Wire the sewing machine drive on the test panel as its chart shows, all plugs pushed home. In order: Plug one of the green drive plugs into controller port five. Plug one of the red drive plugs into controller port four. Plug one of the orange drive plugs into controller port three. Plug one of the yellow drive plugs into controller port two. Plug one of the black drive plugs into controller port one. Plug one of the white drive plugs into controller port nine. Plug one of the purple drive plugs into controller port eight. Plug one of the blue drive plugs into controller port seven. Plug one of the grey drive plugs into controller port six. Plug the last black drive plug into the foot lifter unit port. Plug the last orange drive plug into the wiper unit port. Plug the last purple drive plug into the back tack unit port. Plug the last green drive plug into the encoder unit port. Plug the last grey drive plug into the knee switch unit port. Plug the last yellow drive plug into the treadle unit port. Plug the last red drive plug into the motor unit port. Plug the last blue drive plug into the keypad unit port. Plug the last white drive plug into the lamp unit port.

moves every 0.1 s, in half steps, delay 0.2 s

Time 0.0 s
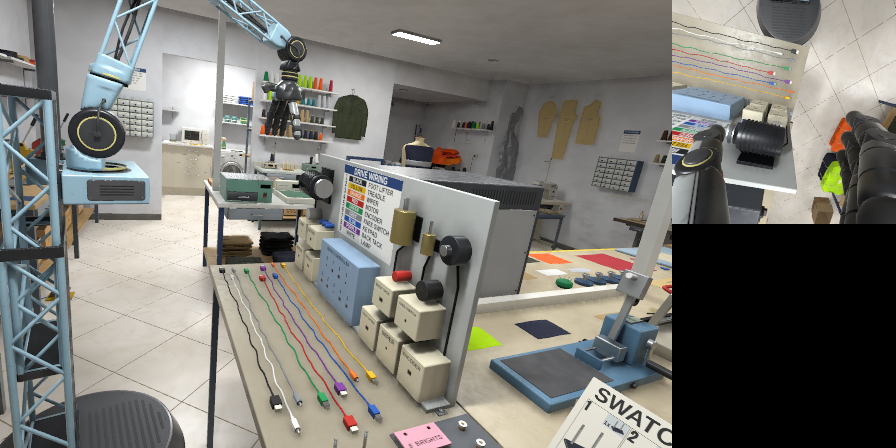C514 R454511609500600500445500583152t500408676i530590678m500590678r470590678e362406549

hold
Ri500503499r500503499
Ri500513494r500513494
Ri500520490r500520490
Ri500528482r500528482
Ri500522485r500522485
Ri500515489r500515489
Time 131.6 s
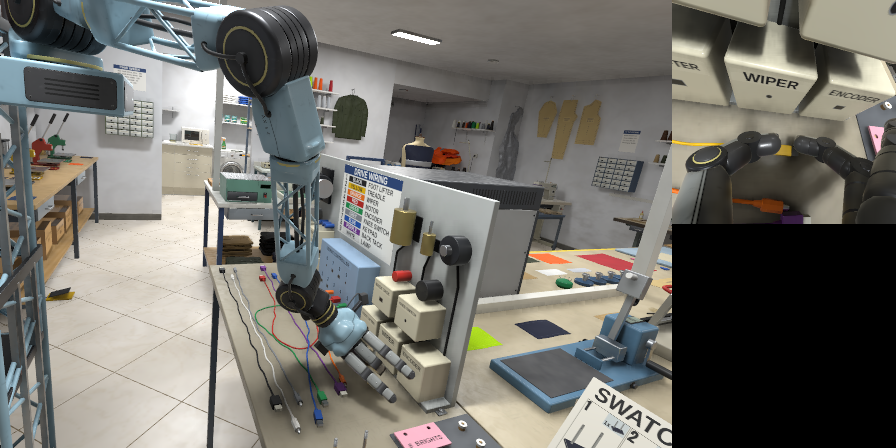C514 R537637452569571515540480411015t500485658i530625657m500522660r470625657e471480404

Rt500503500
Rt500503500
Rt500503500
R499500498t500500499m500499500
Ri500498501m500496498r500499501
Rt500499500i500499500m500498500r500500499
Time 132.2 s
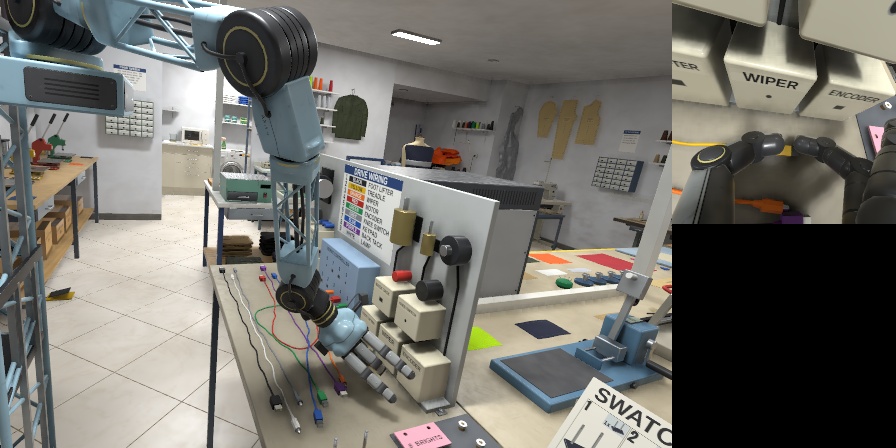C514 R537637452569571515540480410010t500489658i530625657m500522660r470625657e471480404

Rt500502500i500501500m500496500r500500499
Rm500496500r500501499
Rm500495500
Rm500495500
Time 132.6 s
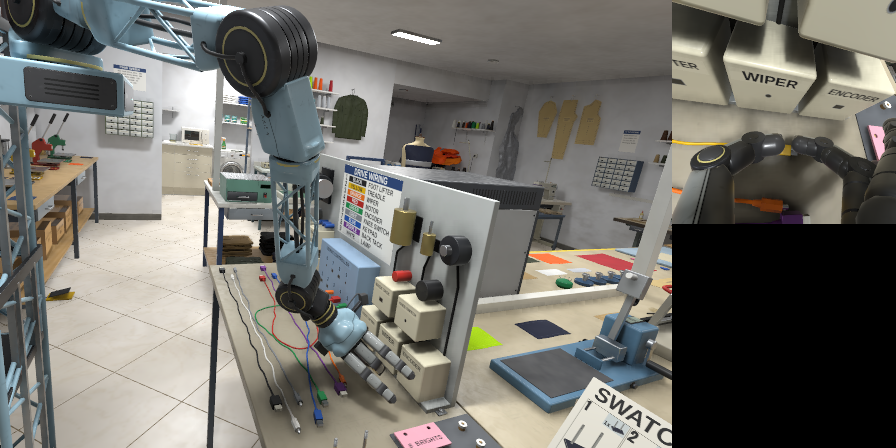C514 R537637451569571515540480410007t500489658i530624657m500519660r470624657e471480404

R492500499500502500500t500501500m500495500
R479500498499506498500m500495500
R462500497497510500500m500495500
R449500497497512500500m500495500
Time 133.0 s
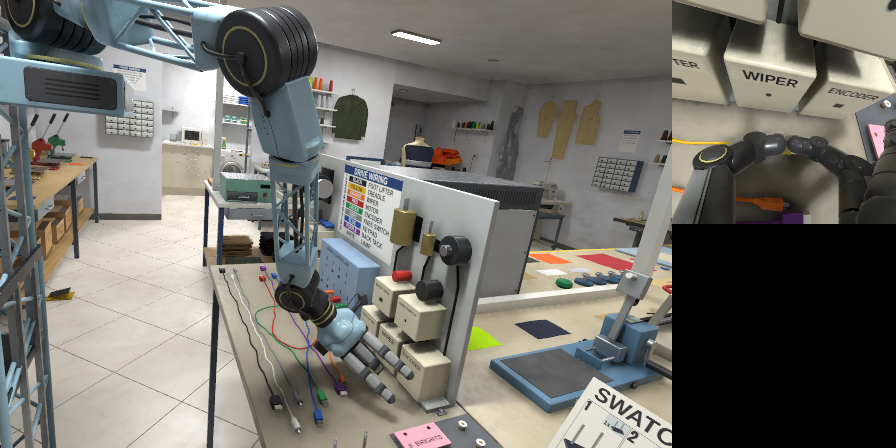C514 R536637451569571515539480410000t500491658i530625656m500513660r470625656e471480404

R438500495497516500500m500495500
R429500493496518498500t500502499i500498502m500497498r500497502
R424500492494520499500i500495505m500497498r500493506
R422500493494520499500i500493506r500493506
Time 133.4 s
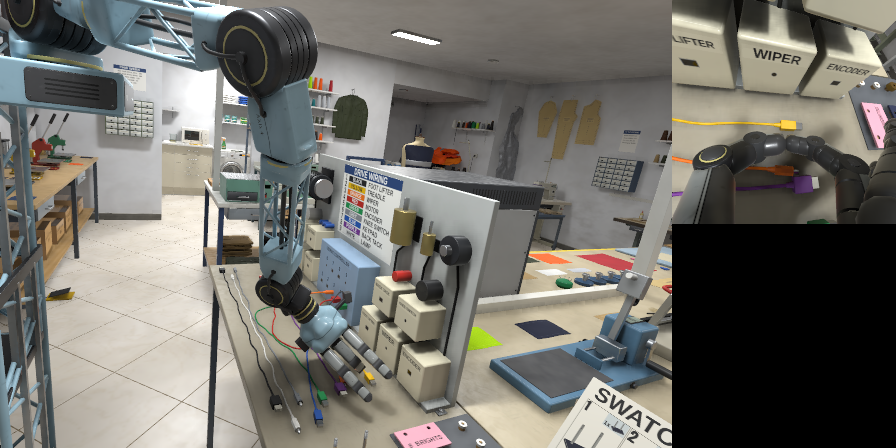C514 R526637450571570507530479407000t500490658i530625657m500510661r470625657e471480404

R428502494494518499500i500493506m500497498r500494505
R435504494496518498500r500493505
R453510496497514500500i500495504r500493505
R472520498497508500500
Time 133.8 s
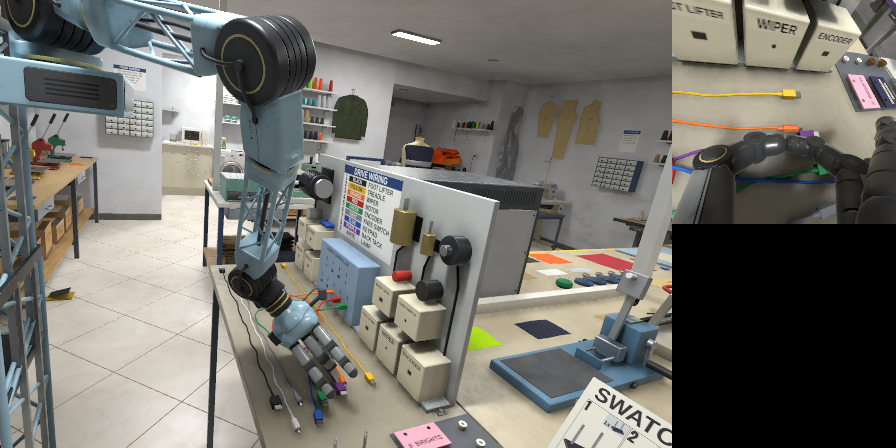C514 R511637448571570495518475405000t500491658i530618663m500510660r470617663e470483404

R487524499
R494522499r500498501
R500512500m500498498r500499501
hold
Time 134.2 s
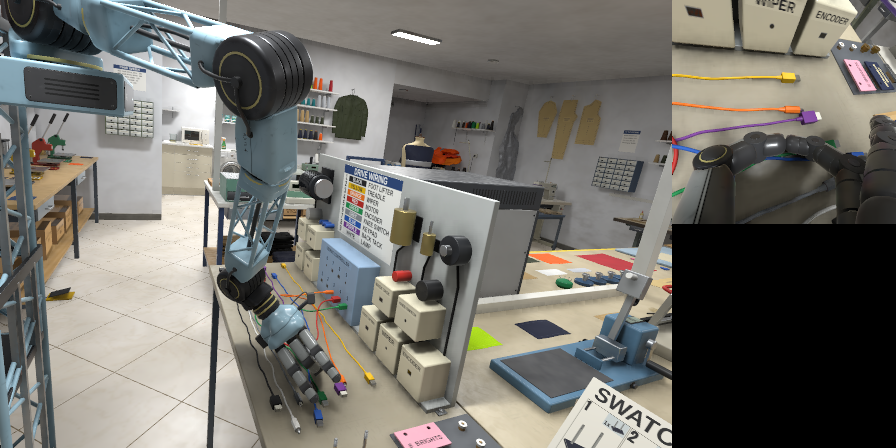C514 R505640448571569491513474404000t500491658i530614666m500510660r470612667e470488405

hold
Rt500501499
hold
Rt500500499m500498499
Rt500494500i500504497m500504500r500505496
Rt500486500i500509493m500511500r500511492
Rt500483502i500510492m500514500r500513490
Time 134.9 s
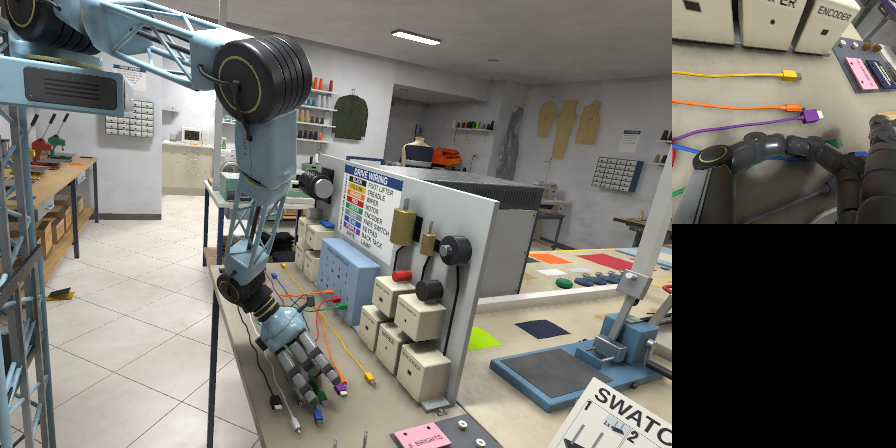C514 R505642448571569491513474404000t500491658i530614666m500511660r470611668e470490405

Rt500486501i500508493r500510492
Rt500492500
Rm500502500
Rt500499499
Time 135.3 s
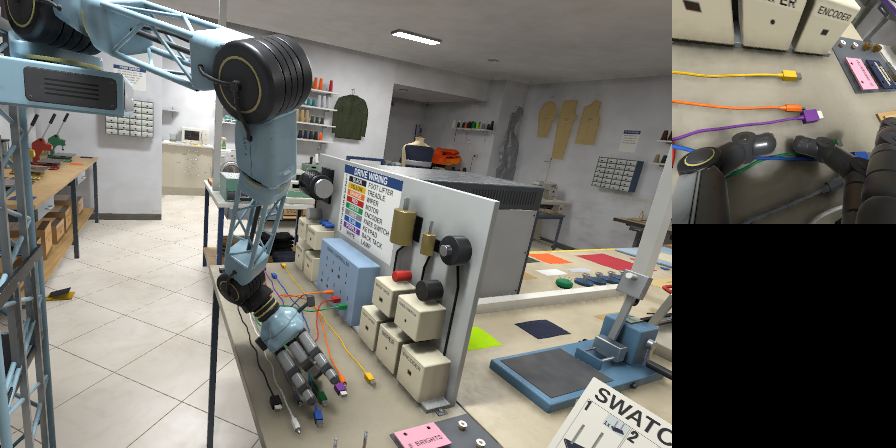C514 R505642448571569491513474404023t500476659i530623659m500523660r470623659e470490405

Rm500499500
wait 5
R500494500
R500480500
R500468500
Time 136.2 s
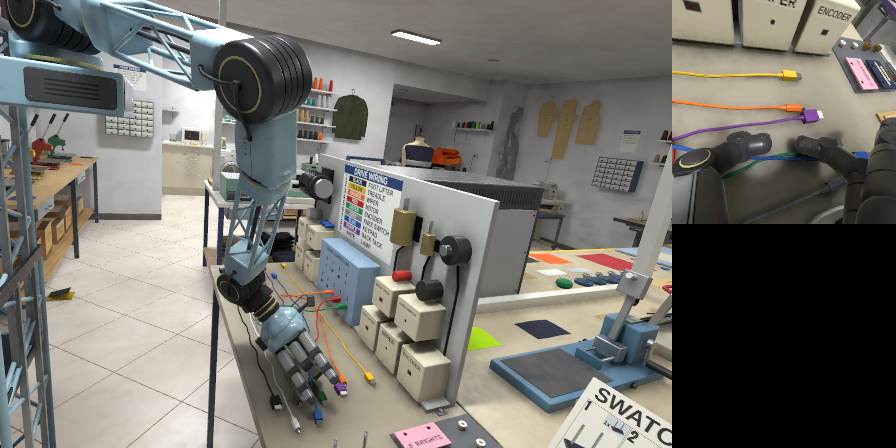C514 R505642448571569491513474404027t500473657i530623659m500524660r470625657e470490405

R500466500
R500472500
hold
hold
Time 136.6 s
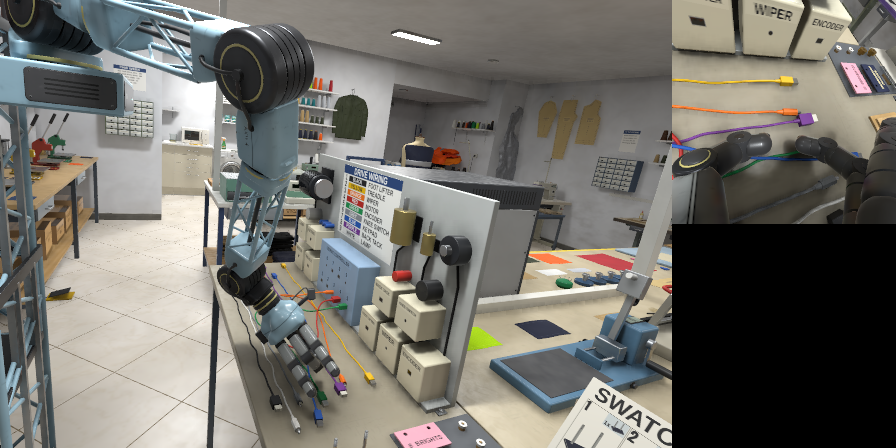C514 R505636448571570491513474404027t500473657i530623659m500524660r470625657e470485405

hold
R497492492502498503500m500501500
R497482485504494509500
R499470474507490517500
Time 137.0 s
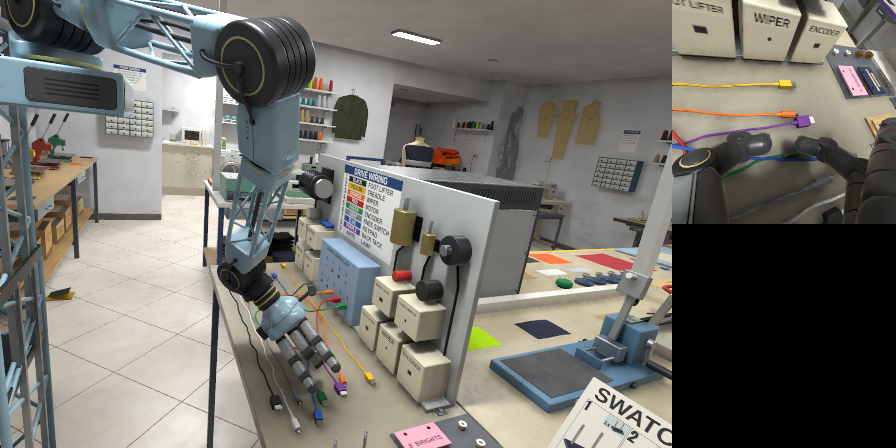C514 R505635448571570491513474404027t500473657i530623659m500524660r470625657e470483404

R506468474509488520500
R539476485510486525500
R573490503508484526500
R600500518506486523500
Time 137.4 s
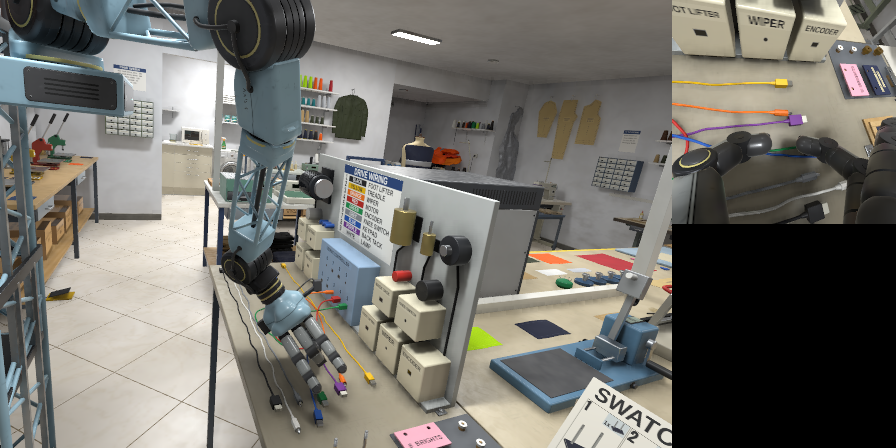C514 R505630443563577499522481404028t500473657i530623659m500525660r470625657e469472400

R604508523505490518500
R594510523503492515500
R579508518502492513500
R557506516
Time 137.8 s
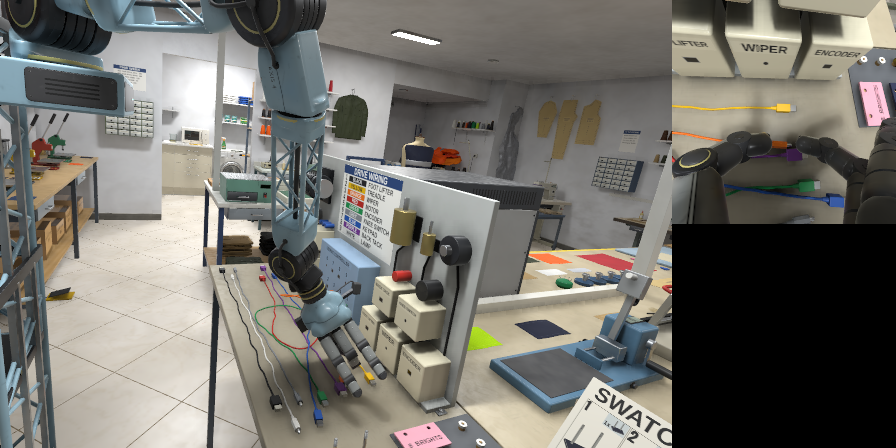C514 R524630447552585508532489406028t500473657i530623659m500525660r470625657e472462406

R537504511501498504500
R515502507
hold
R500500500500500500500
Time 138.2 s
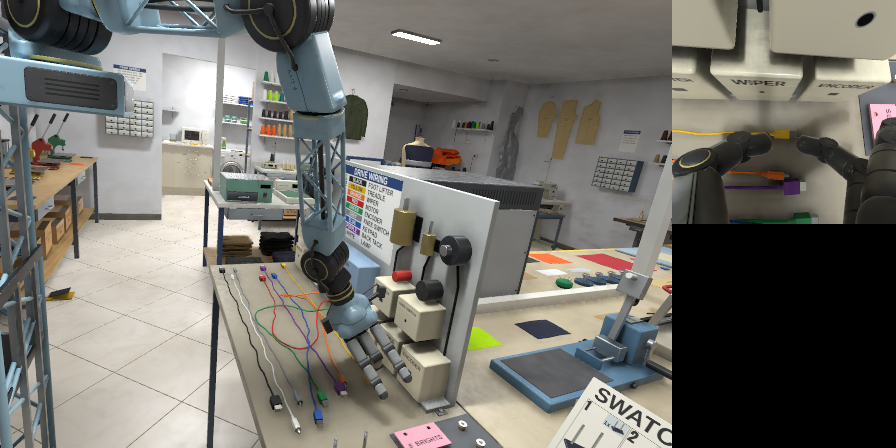C514 R535632450547588510536491407028t500473657i530623659m500525660r470625657e476462414

R500500500
hold
hold
R499500498
R499500496
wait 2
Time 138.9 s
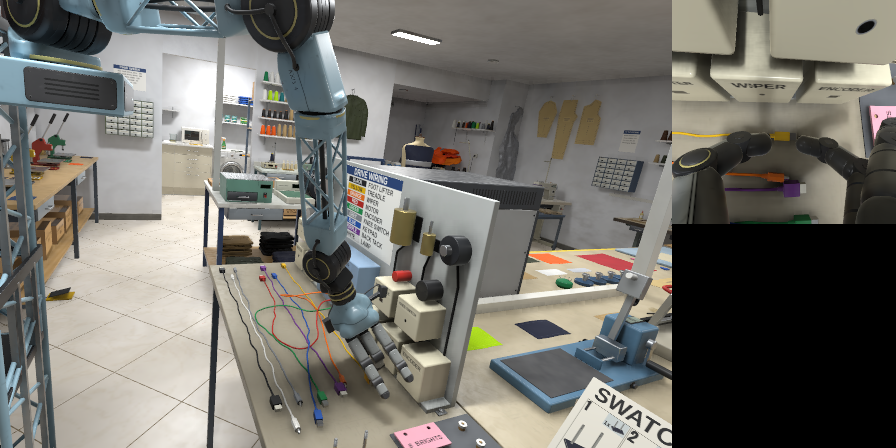C514 R535632450547588510536491407028t500473657i530623659m500525660r470625657e476462414

hold
R504514502
R507530503
R508542504
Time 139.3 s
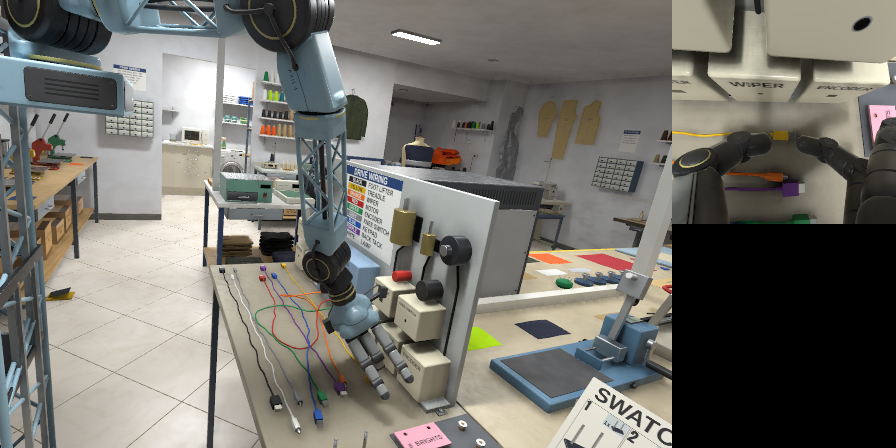C514 R535632449547588510536491407028t500473657i530623659m500525660r470625657e476462414

R509542503
R504538502
R500528500
R500514500
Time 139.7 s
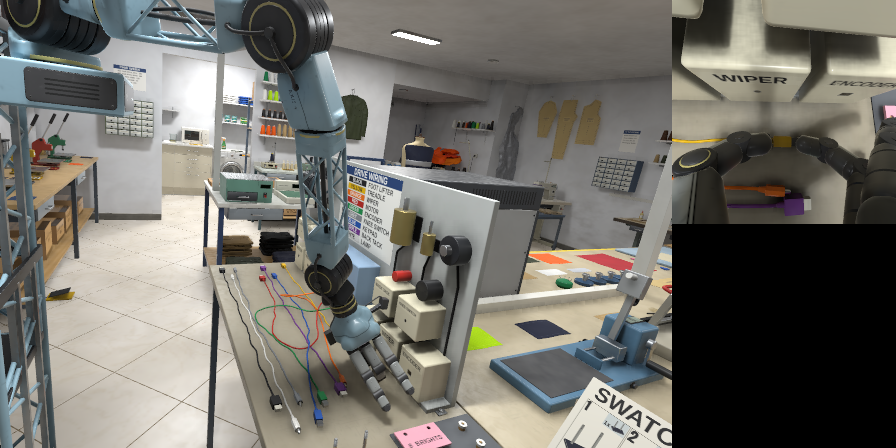C514 R537640450546588510536491407028t500473657i530623659m500525660r470625657e476469415

hold
Rt500500501
hold
Rt500499502
hold
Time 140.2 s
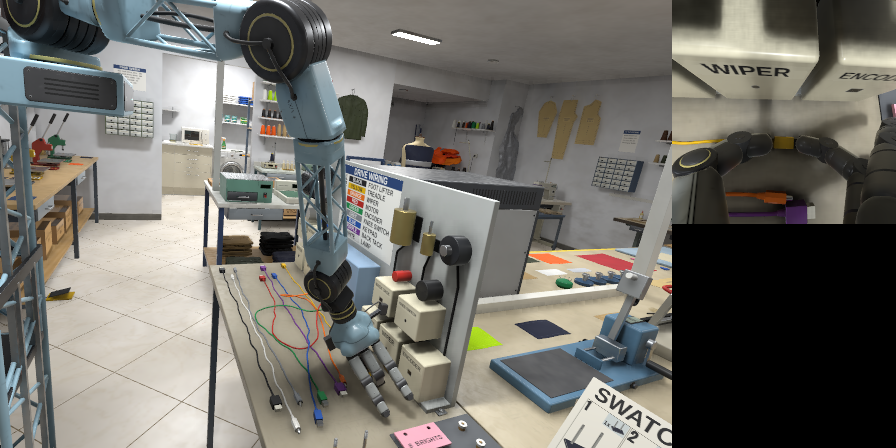C514 R537642450547588510536491407028t500474657i530623659m500525660r470625657e476473415

hold
hold
hold
Rt500498502
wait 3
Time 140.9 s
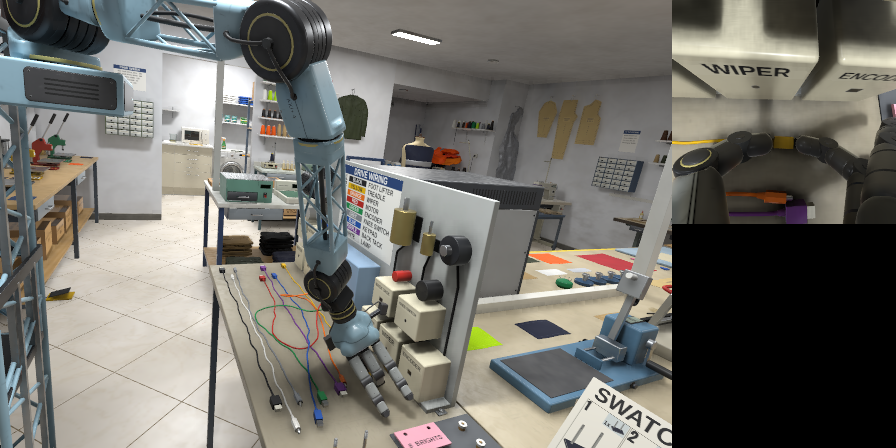C514 R537642450547588510536491407028t500474657i530623659m500525660r470625657e476473415

Rt500498502
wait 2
R502506499t500501501m500498500
Rt500504500m500495500
R500506497
Rm500495500
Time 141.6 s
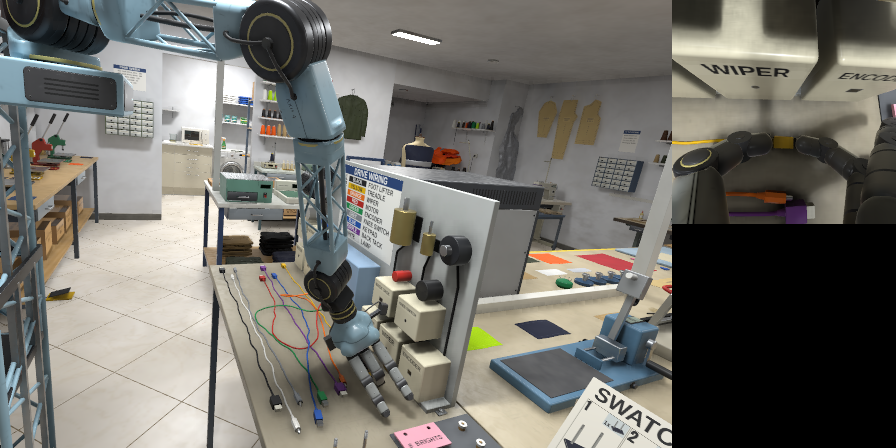C514 R537642450547588510536491407027t500474657i530623659m500524660r470625657e476473415

Rt500502501m500499501
Rt500502501m500501501
Rt500502501m500501500
Rt500499500i500501499m500497499r500499500
R500496500497500500500t500500499i500499501m500494497r500497503
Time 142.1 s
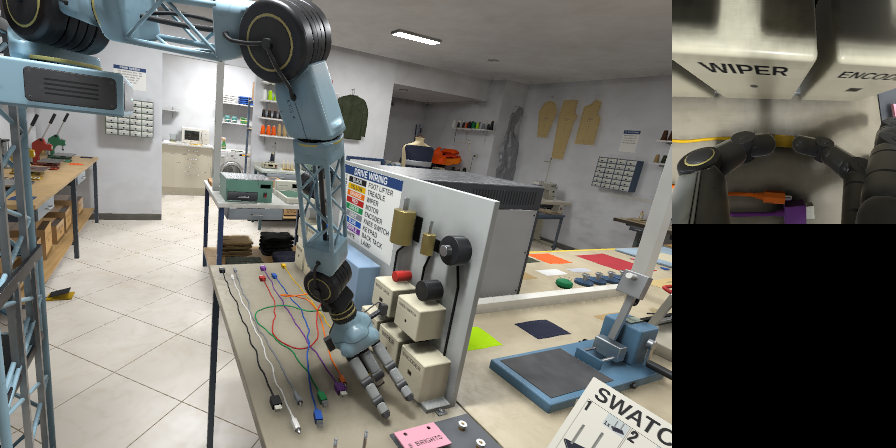C514 R537643450547588510536491407019t500478657i530623659m500521660r470625657e476473415

R500488503494500499500t500501499i500494505m500491497r500492506
R501478504491500497500i500491507r500491507
R498474504491500497500t500503499i500491507m500495499r500492506
R501476502491500497500t500502499i500493505m500498499r500492506
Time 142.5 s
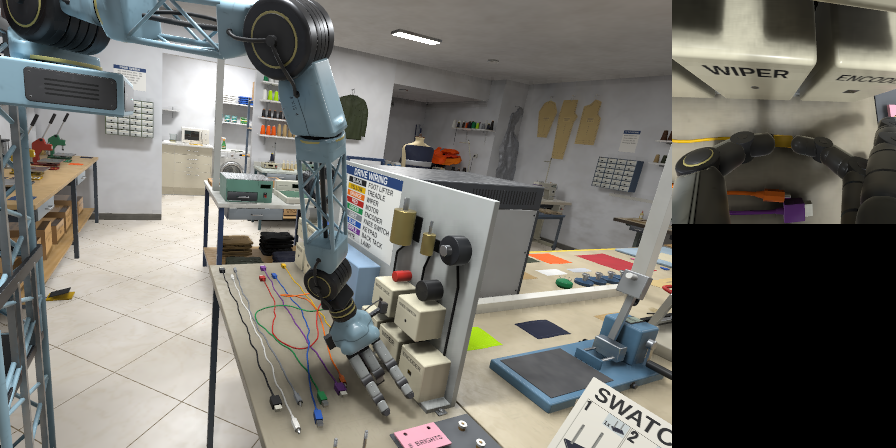C514 R537641450547588508536489407019t500477658i530620662m500518659r470618662e477472417

R498484501493500497500i500495503m500498499r500493505
R501490502i500498501r500496503
R500494503497500500500t500503499i500498501m500497499r500499500
Ri500497502
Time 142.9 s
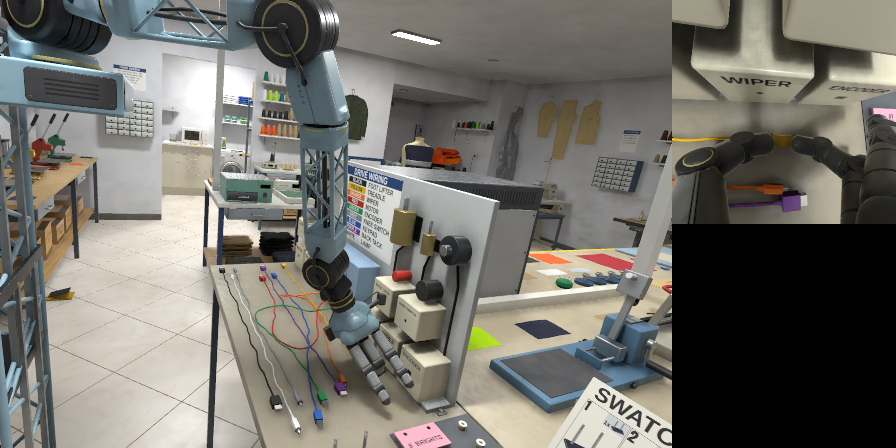C514 R537637450549587503536483408019t500477658i530610668m500518660r470609669e479467423

hold
R499502498r500499501
hold
hold
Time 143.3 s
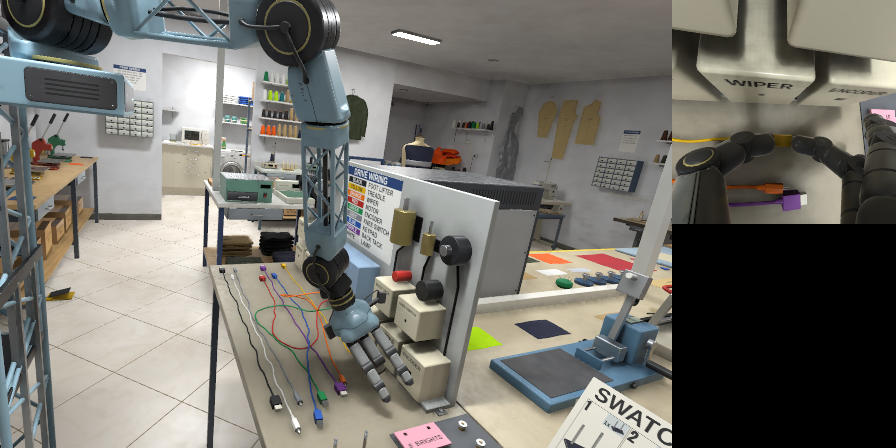C514 R537637451549587503536482408019t500477658i530608670m500519660r470609669e479466425

R500500497
Rr500501499
hold
hold
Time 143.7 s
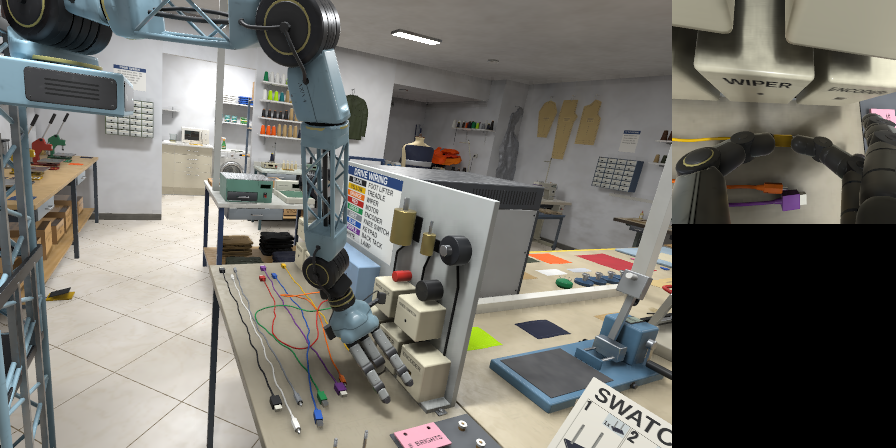C514 R537637450549587502536482408019t500477658i530607670m500519660r470608670e479466425

R487500499500504500500r500499500
R473500499499506498500
R459500497497508500500
R449500497496510498500
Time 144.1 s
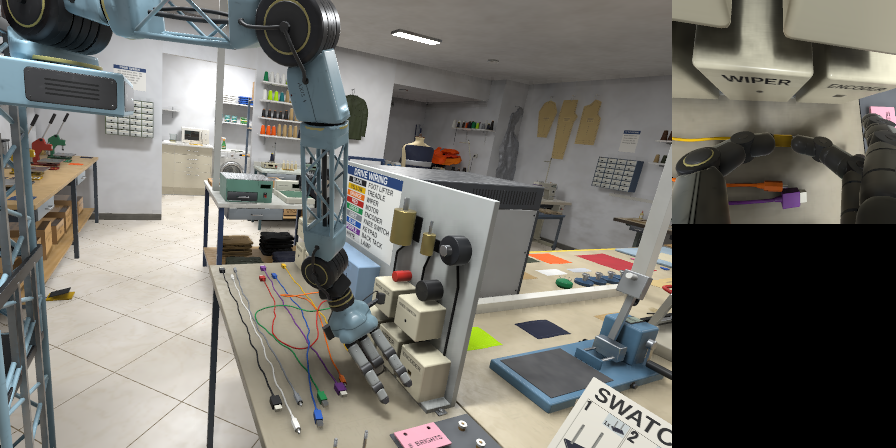C514 R535637450549587502534482408018t500477658i530607670m500519660r470608669e479466424

R439500496494514499500
R428502494494518499500
R423500495494518499500t500503499i500499500m500495498r500498501
R422500493493518500500t500504498i500497501r500495503
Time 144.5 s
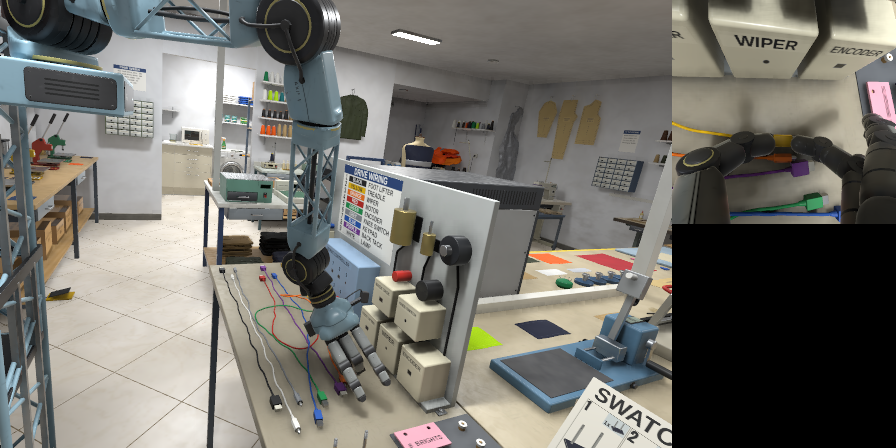C514 R525637449550586495527480406018t500477658i530607670m500519660r470607670e480465425

R431500495493516500500i500495503m500494497r500493504
R441504495494514499500t500505498i500492504m500493497r500493504
R457514498494510499500i500492504m500492496r500493504
R474522498m500493497r500494503
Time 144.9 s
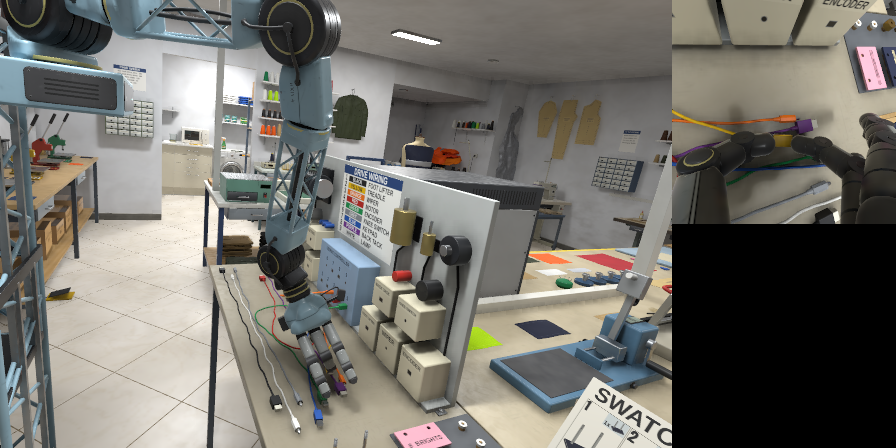C514 R510637447549586486515476404018t500477658i530604672m500519660r470602672e480466427

R490524502t500504498i500496502m500494497
R497520500t500503499i500501500m500496499r500501500
R500510500i500505498r500506497
Ri500508496r500508496
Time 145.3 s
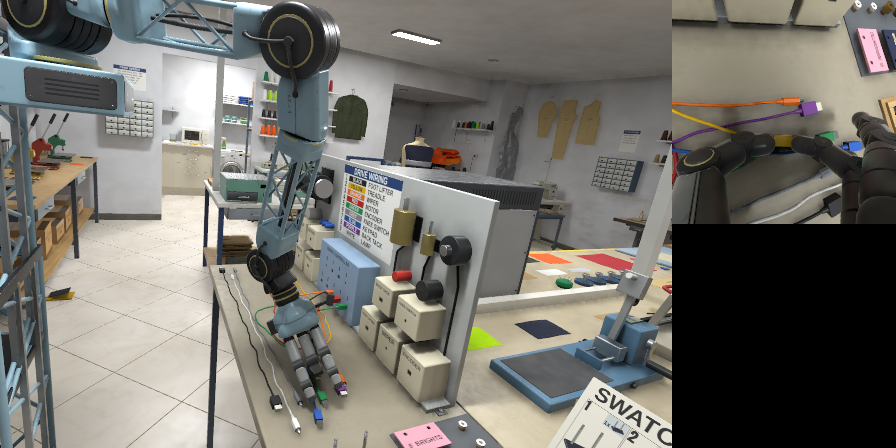C514 R505641447549585483512474404018t500477658i530596675m500519660r470596676e480470428

Rt500502499i500507496m500496498r500507496
hold
Ri500504498r500504498
hold
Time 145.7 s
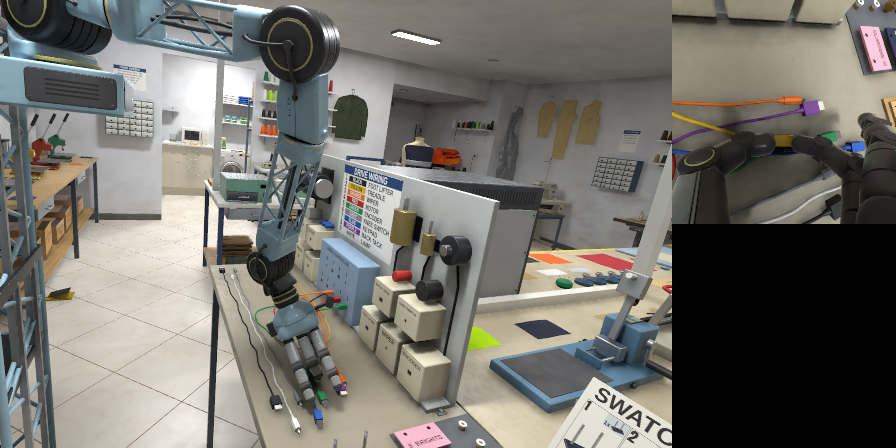C514 R505642447549585483512474404018t500478658i530604672m500519661r470604672e480472429

hold
R501500502
R502498503
hold
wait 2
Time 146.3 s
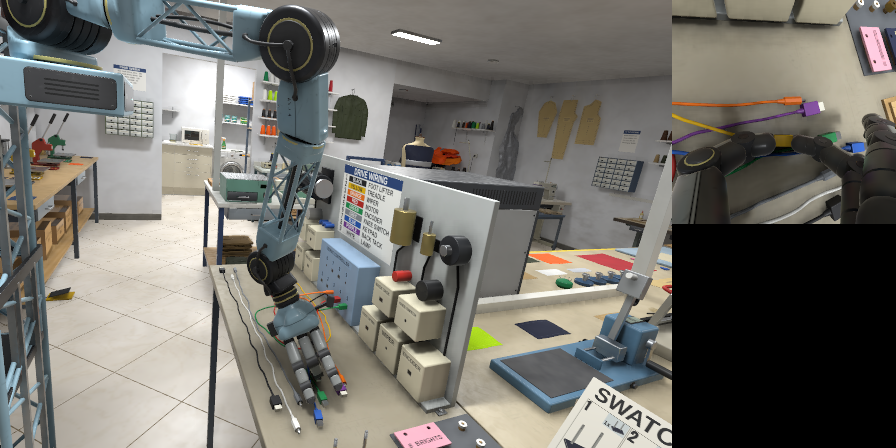C514 R505642447549585483512474404018t500478658i530607670m500519661r470607670e480472429

Rt500501500m500498499
Rt500501500m500499500
Rt500499500m500501500
hold
Rt500498500m500502500
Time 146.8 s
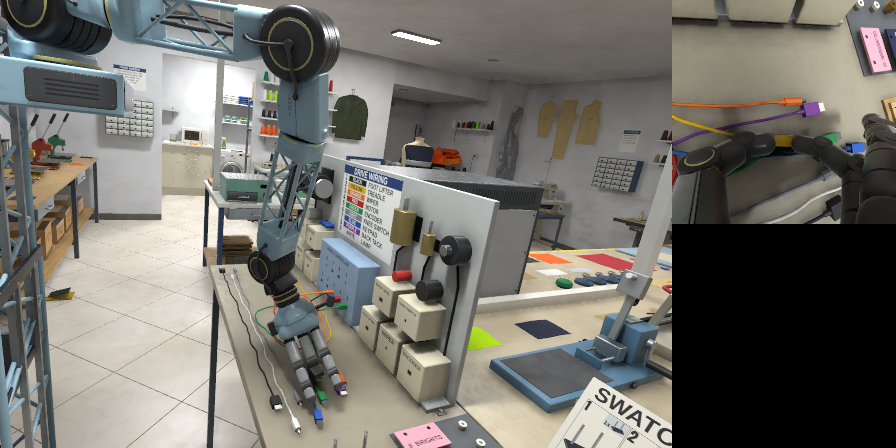C514 R505642447549585483512474404018t500478658i530607670m500519661r470607670e480471429

Rt500496500i500506496m500504500r500506496
Ri500511492m500505499r500511492
Ri500514490r500514490
Rt500499500i500512491m500502499r500512491
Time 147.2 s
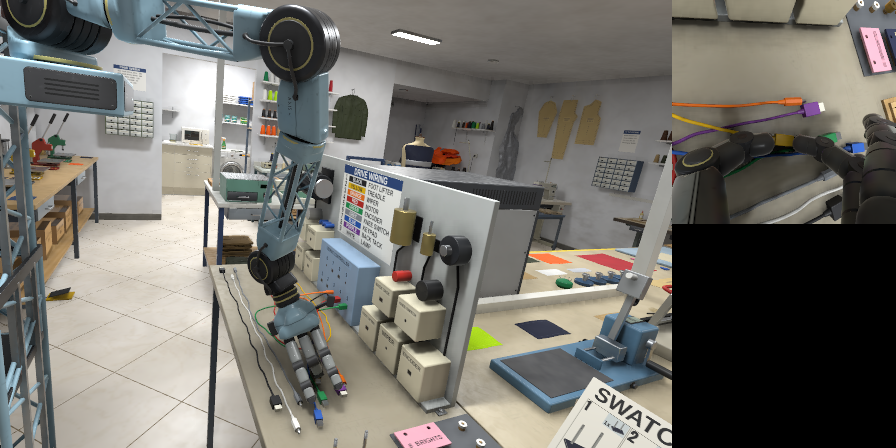C514 R505642447549585483512474404023t500475658i530609669m500522661r470609669e480471429

Ri500508494r500508494
hold
Ri500502498r500502498
hold
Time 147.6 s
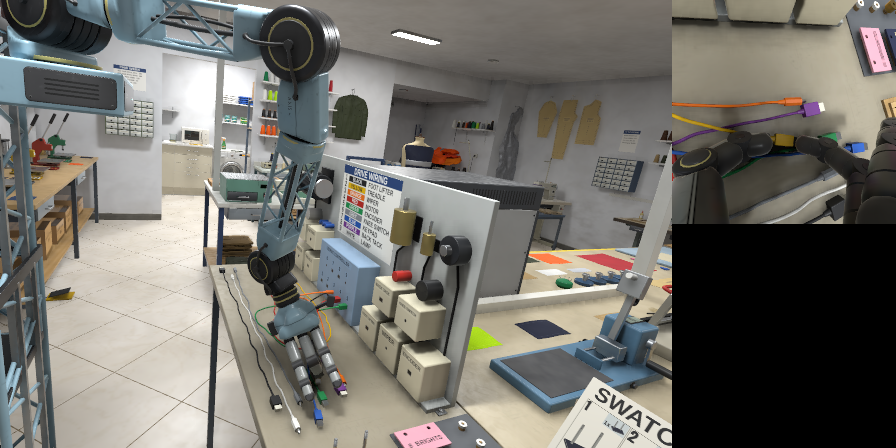C514 R505642447549585483512474404028t500474658i530623659m500524660r470623659e480471429

hold
R500492500r500503497
R500478500
R500466500
R497466500
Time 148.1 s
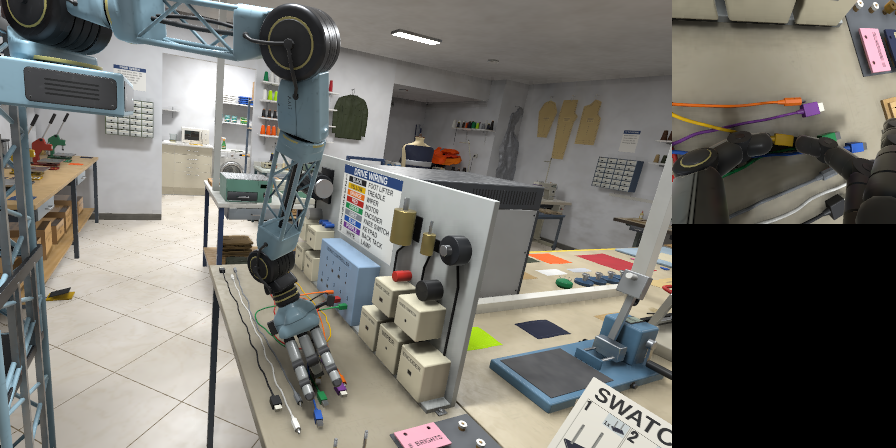C514 R505641447549585483512474404028t500473658i530624657m500524660r470622659e480471429

R499476498
R500488500
hold
hold
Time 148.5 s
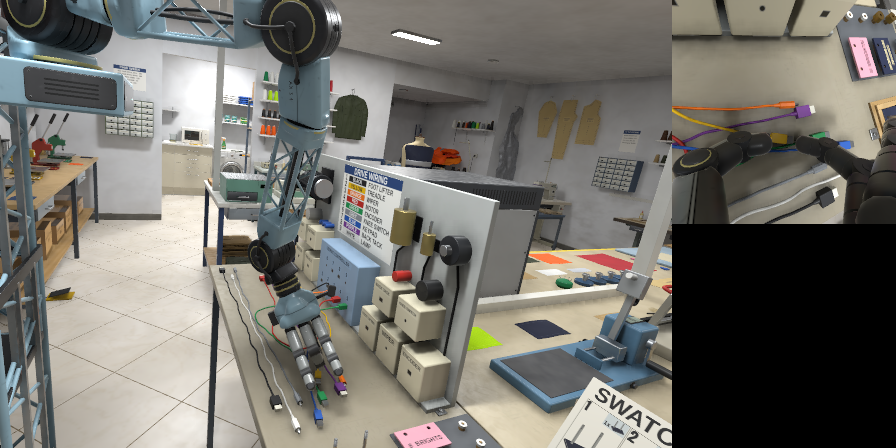C514 R505635447549585483512474404028t500473658i530624657m500524660r470622659e480465429

hold
R493488497502506499500t500501499m500498499r500502498
R487474495502514499500t500503499i500497502m500495498r500501499
R481458494502522496500t500501500i500500499m500499500r500503497
R477450494501528494500t500503499i500498502m500497499r500502498
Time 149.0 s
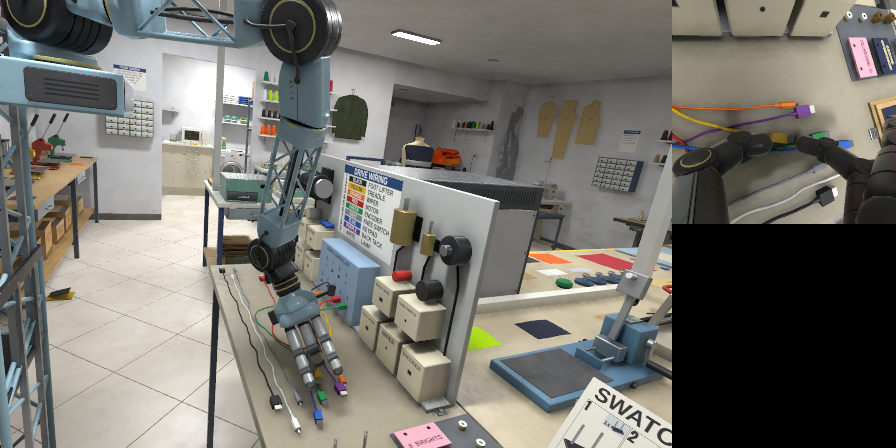C514 R505634447549585483511474404028t500474658i530624657m500524660r470622660e480464428

R478452496503534493500t500500501i500503498m500502501r500505496
R482458498503538493500m500501501
R488470501503540493500i500501499r500504496
R496482505500540493500t500499500r500501499
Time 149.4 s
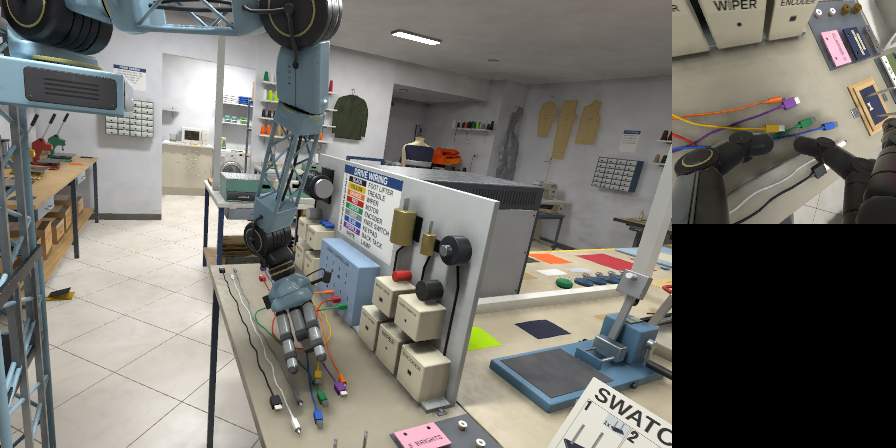C514 R501625446548584475492476403023t500476657i530624658m500521659r470621660e480458426

R504492509500540493500e504516512
R507496510499540491500e505520514
R508498509499540491500e505520514
R508498509497540492500e505520518
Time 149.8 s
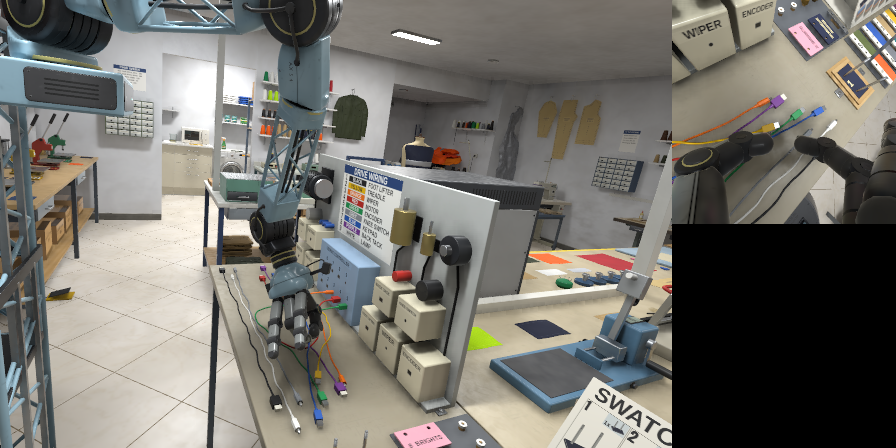C514 R499620446544582463464478409025t500475658i530625657m500523660r470625657e480457427

R510500510498540494500e504522512
R509500513498540494500
R508500509497540492500
R510498510495538493500
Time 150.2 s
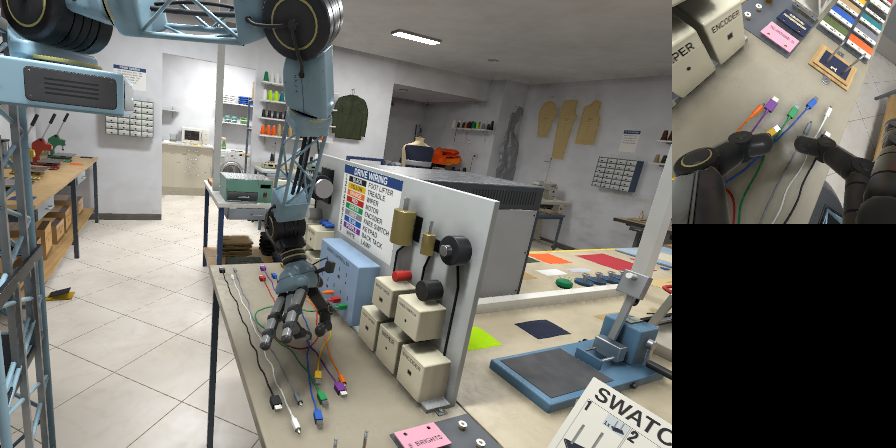C514 R501620448536580452439481423025t500474658i530625657m500523660r470625657e481461430

R510498510495538493500
R508500509495540493500
R510504508495540493500
R508510509494540495500
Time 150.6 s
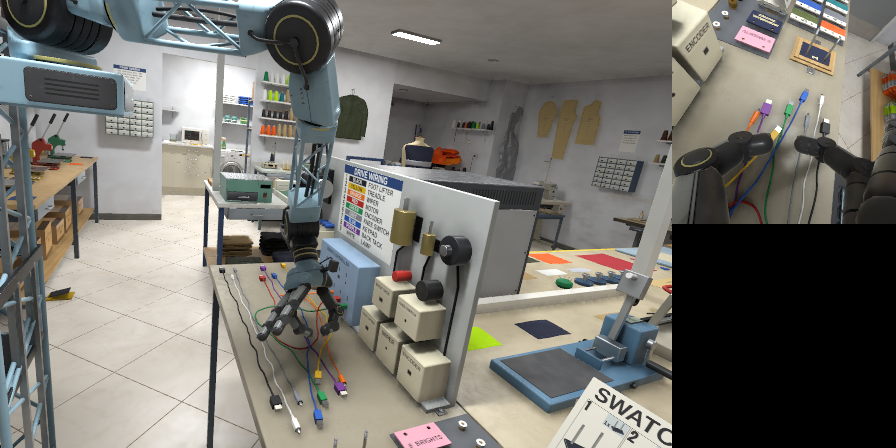C514 R503620450525577441420483443025t500474658i530625657m500523660r470625657e481466433

R506524508494538495500
R505536507494538495500e498564514
R502550503494534495500
R502552503495530496500
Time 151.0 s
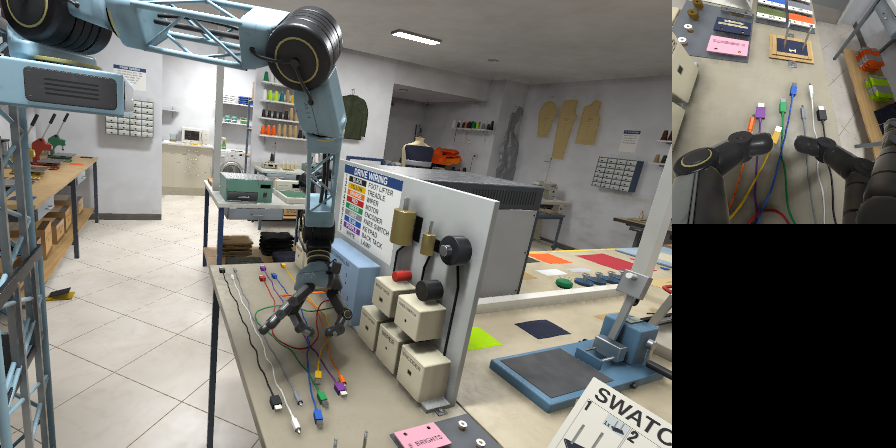C514 R504622451510574434406485468025t500474658i530625657m500523660r470625657e482473436

R501544502496522498500
R500528503497514500500
R500514500
hold
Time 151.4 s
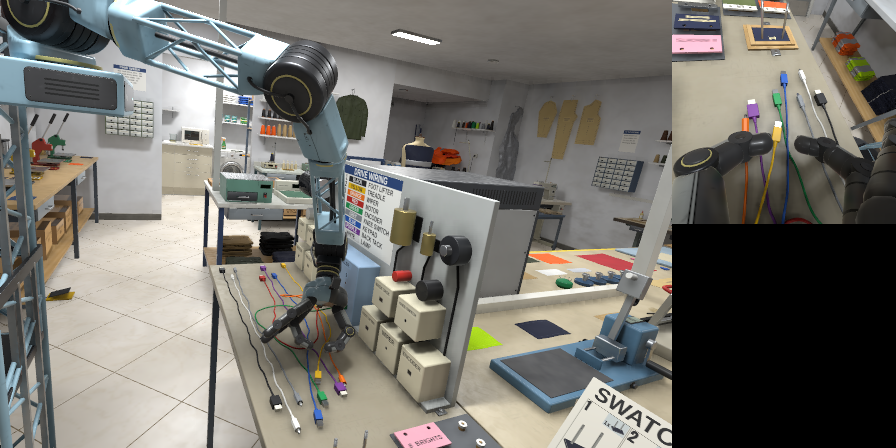C514 R504631452497572430401486490025t500474658i530625657m500523660r470625657e481487439

hold
hold
R504512495502504499500
R507528493500510500500
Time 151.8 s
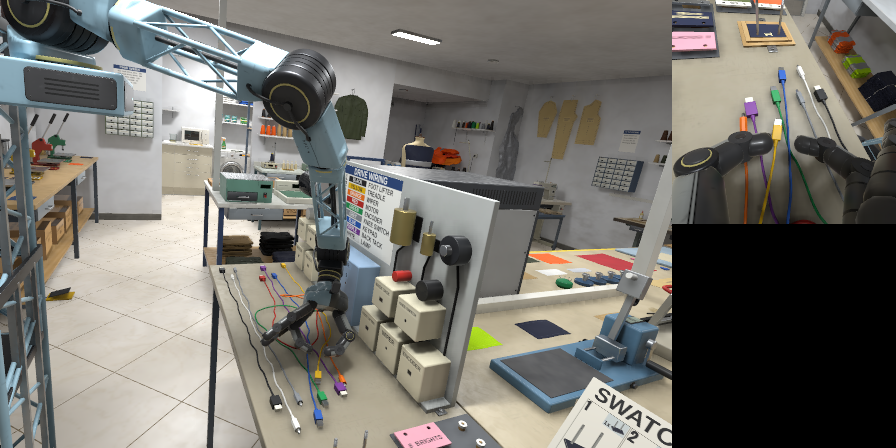C514 R504633452495571430401486493025t500474658i530625657m500523660r470625657e480489440

R508540490500512500500
R507542493500510500500
R504536495
R500528500
